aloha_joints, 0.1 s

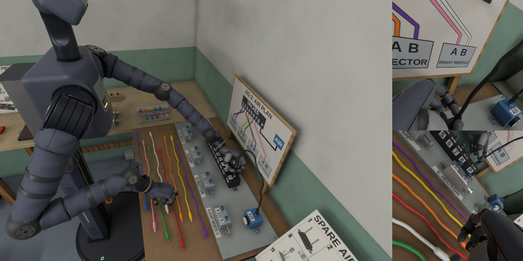R joints -36 26 -8 134 -10 -57 22, 318 -266 44, 9 -21 -97, 99 9 7, 11, tips 17 29 106, 18 65 108, 6 43 74, -10 40 66, -21 39 59. L joints 67 -11 -121 29 39 12 125, 648 -205 93, -11 -82 -56, -99 13 0, 1, tips 18 -35 106, 19 -57 108, 7 -45 63, -10 -43 56, -22 -42 51. Torso joints 787. Base. Camera 304 -762 843, 19 75 -63, 98 -21 4
[1.168, -0.196, -2.115, 0.508, 0.673, 0.213, 2.181, 0.01, 0.018, -0.035, 0.106, 0.019, -0.057, 0.108, 0.007, -0.045, 0.063, -0.010, -0.043, 0.056, -0.022, -0.042, 0.051, -0.632, 0.458, -0.141, 2.335, -0.176, -1.003, 0.377, 0.11, 0.017, 0.029, 0.106, 0.018, 0.065, 0.108, 0.006, 0.043, 0.074, -0.010, 0.040, 0.066, -0.021, 0.039, 0.059, 0.787, 0.000, 0.000, 0.000]

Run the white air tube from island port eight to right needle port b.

[1.161, -0.201, -2.124, 0.499, 0.670, 0.212, 2.184, 0.00, 0.020, -0.053, 0.095, 0.023, -0.038, 0.096, 0.007, -0.045, 0.063, -0.010, -0.042, 0.056, -0.021, -0.041, 0.052, -0.631, 0.459, -0.141, 2.335, -0.175, -1.004, 0.377, 0.11, 0.017, 0.028, 0.107, 0.018, 0.065, 0.108, 0.006, 0.043, 0.074, -0.010, 0.040, 0.066, -0.021, 0.039, 0.059, 0.787, 0.000, 0.000, 0.000]
